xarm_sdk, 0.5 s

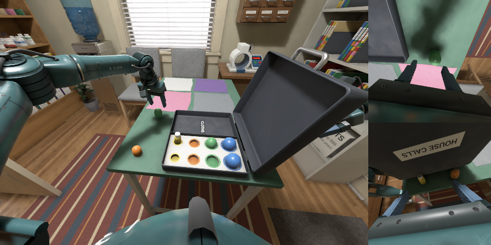R 479 -358 138, 1 77 -63, 100 -1 0, 110. L 633 191 94, 24 -6 -97, 23 97 -1, 62. Base. Head 6 40. Camera 114 8 421, 76 7 -65, 10 -100 0
right.set_servo_cartesian([479.3, -357.6, 138.2, -179.8, -50.7, 89.2])
right.set_gripper_position(850)
left.set_servo_cartesian([632.6, 191.0, 94.1, -179.6, 14.6, 166.9])
left.set_gripper_position(480)
base.move(0.0, 0.0, 0.0)
head.move(5.6, 40.2)

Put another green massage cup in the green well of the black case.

right.set_servo_cartesian([479.2, -357.6, 138.0, -179.7, -50.8, 89.2])
left.set_servo_cartesian([653.3, 203.4, 80.9, -179.7, 15.2, 169.7])
base.move(-0.2, 0.1, 0.0)
